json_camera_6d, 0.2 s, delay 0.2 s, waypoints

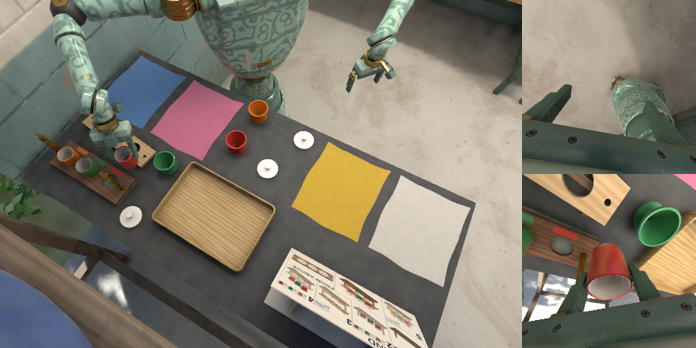R -447 -57 995, 9 70 71, 98 -19 6, 59. L 393 -348 1168, 2 39 92, -93 34 -12, 110. Base. Camera 1035, -2 -39 -92
{"right": {"position": [-0.447, -0.057, 0.995], "rotation": [-0.173, -0.688, 0.705, 0.981, -0.187, 0.058], "gripper": 0.059}, "left": {"position": [0.393, -0.348, 1.168], "rotation": [0.355, 0.858, -0.371, -0.934, 0.336, -0.119], "gripper": 0.110}, "base": [0.000, 0.000, 0.000]}

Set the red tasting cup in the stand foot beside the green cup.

{"right": {"position": [-0.504, -0.083, 1.003], "rotation": [-0.331, -0.643, 0.691, 0.930, -0.345, 0.125], "gripper": 0.056}, "left": {"position": [0.394, -0.347, 1.169], "rotation": [0.355, 0.858, -0.371, -0.935, 0.336, -0.119], "gripper": 0.110}, "base": [0.000, 0.000, 0.000]}
